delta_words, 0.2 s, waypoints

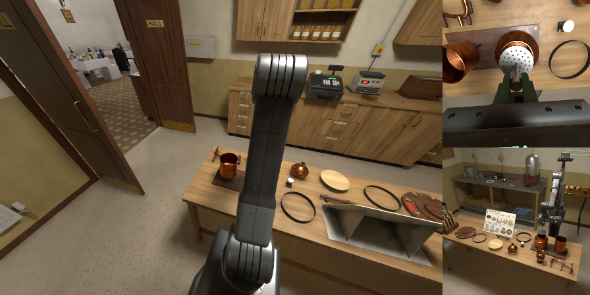R 246 525 613, 0 100 0, 95 0 -32, 17. Base. Camera 841, 0 64 77, 100 0 0

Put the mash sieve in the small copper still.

R left 1 down 8 near 2 close 17 B500500500
